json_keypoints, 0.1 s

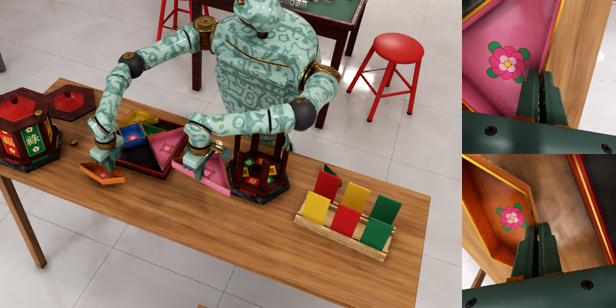R 659 -248 58, 0 0 -100, -100 2 0, 3. L 592 77 179, 0 0 -100, 100 2 0, 4. Base. Camera 1392 645 1335, -59 -34 -73, -55 84 5
{"right": {"points": [659.5, -247.7, 178.2, 670.7, -248.2, 58.1, 648.0, -247.7, 58.2]}, "left": {"points": [592.2, 77.6, 299.1, 603.5, 77.6, 179.1, 579.9, 77.1, 179.2]}, "base": [0.0, 0.0, 0.000]}

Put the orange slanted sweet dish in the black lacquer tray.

{"right": {"points": [631.7, -236.5, 209.3, 641.3, -237.0, 89.3, 621.3, -236.6, 89.3]}, "left": {"points": [592.4, 77.0, 300.3, 601.3, 77.9, 180.2, 581.3, 77.4, 180.4]}}
